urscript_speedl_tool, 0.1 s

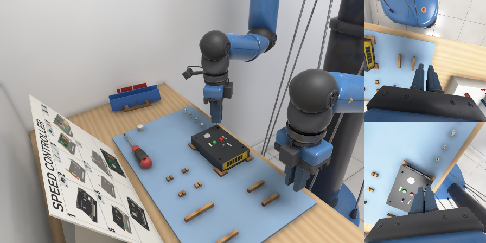R 56 476 684, -1 100 0, 33 0 95, 8. L 198 471 410, 0 100 0, 51 0 -86, 12. Camera 566, -6 57 82, 99 10 0

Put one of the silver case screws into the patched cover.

speedl(in_tool([-0.090, -0.105, 0.002, 0.02, 0.00, -1.59]), a=5) # right
rq_move(254) # right
speedl(in_tool([0.000, 0.000, 0.000, 0.00, 0.00, 0.00]), a=5) # left
rq_move(223) # left
